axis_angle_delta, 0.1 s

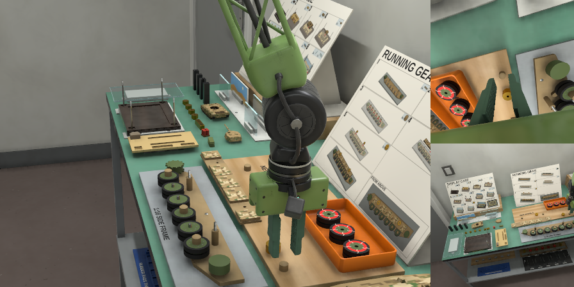R 889 -248 41, 0 0 -100, -100 2 0, 25. Base. Camera 559 -1020 580, 25 89 -39, 96 -27 0

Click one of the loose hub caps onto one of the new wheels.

position: 0.0 0.0 -0.3; rotation: -0.16 -0.98 0.09 0.1
base: 0.0 0.0 0.0
